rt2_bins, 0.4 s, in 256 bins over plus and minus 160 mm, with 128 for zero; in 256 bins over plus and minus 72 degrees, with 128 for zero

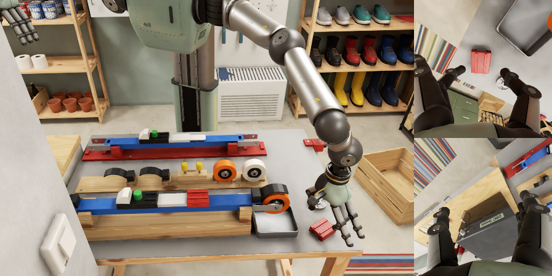R 503 -317 450, 0 0 -100, 0 100 0, 126, tips 0 -75 145, 23 74 147, 0 74 147, -23 74 147. L 458 738 70, 0 -1 -100, -51 -86 0, 66, tips 0 43 145, 23 -101 131, 0 -41 146, -23 -101 131. Base. Camera 1117 719 768, -71 -38 -59, -46 89 -2

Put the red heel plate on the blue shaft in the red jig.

0 128 128 128 128 128 128 0 128 128 128 128 128 128 128 128 128 128 128 128 125 135 115 127 129 129 130 128 125 128 128 128 128 128 131 128 128 128 128 128 128 128
